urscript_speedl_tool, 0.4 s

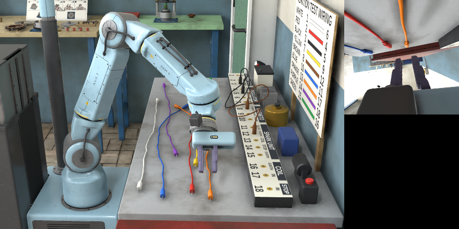R 70 541 981, -4 67 -74, 100 0 -5, 20. Base. Camera 597, 0 38 93, 100 1 0

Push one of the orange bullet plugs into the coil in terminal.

speedl(in_tool([0.006, 0.001, 0.006, 0.00, 0.00, -0.01]), a=5)
rq_move(184)
set_base([0.000, 0.000, 0.000])
